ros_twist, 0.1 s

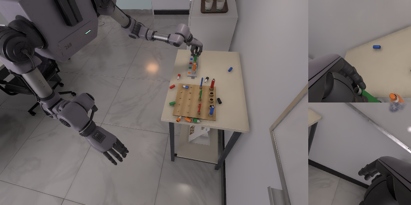R 380 -280 208, 0 0 -100, 100 0 0, 96, tips 15 -12 123, 26 105 124, 5 106 125, -16 106 122, -40 102 103. L 457 561 131, 0 0 -100, -71 -70 0, 10, tips 14 -35 124, 22 -61 125, 5 -59 125, -12 -42 56, -28 -40 51. Base. Camera 726 -431 849, -36 52 -77, 88 46 -10

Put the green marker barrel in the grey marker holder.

right_twist: {linear: {x: 0.000, y: 0.000, z: 0.000}, angular: {x: 0.00, y: 0.00, z: 0.00}}
right_gripper: {position: 0.096}
right_thumb: {thumb_x: 0.000, thumb_y: 0.000, thumb_z: 0.000}
right_index: {index_x: 0.000, index_y: 0.000, index_z: 0.000}
right_middle: {middle_x: 0.000, middle_y: 0.000, middle_z: 0.000}
right_ring: {ring_x: 0.000, ring_y: 0.000, ring_z: 0.000}
right_little: {little_x: 0.000, little_y: 0.000, little_z: 0.000}
left_twist: {linear: {x: -0.004, y: 0.000, z: -0.031}, angular: {x: 0.01, y: -0.09, z: -0.04}}
left_gripper: {position: 0.000}
left_thumb: {thumb_x: 0.000, thumb_y: 0.000, thumb_z: 0.000}
left_index: {index_x: 0.000, index_y: 0.000, index_z: 0.000}
left_middle: {middle_x: 0.000, middle_y: 0.000, middle_z: 0.000}
left_ring: {ring_x: 0.000, ring_y: 0.000, ring_z: 0.000}
left_little: {little_x: 0.000, little_y: 0.000, little_z: 0.000}
cmd_vel: {linear: {x: 0.000, y: 0.000}, angular: {z: 0.00}}
